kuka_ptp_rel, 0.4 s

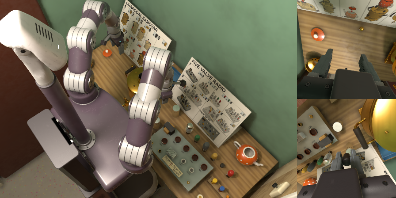R joints -33 44 4 113 -1 18 -127, 372 10 244, 0 -1 -100, 34 94 -1, 21. L joints 39 43 38 69 0 29 -39, 403 462 183, 1 0 -100, 0 -100 0, 66. Torso joints 880. Base. Camera -80 -465 1483, 28 37 -88, 78 -62 -2

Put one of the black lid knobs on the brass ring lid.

R: PTP_REL {A1 -8.47, A2 2.72, A3 -2.83, A4 -8.43, A5 0.37, A6 8.90, A7 -20.47}
R: GRIP(0.0)
L: PTP_REL {A1 -0.06, A2 -0.06, A3 0.03, A4 0.05, A5 -0.05, A6 -0.03, A7 0.10}
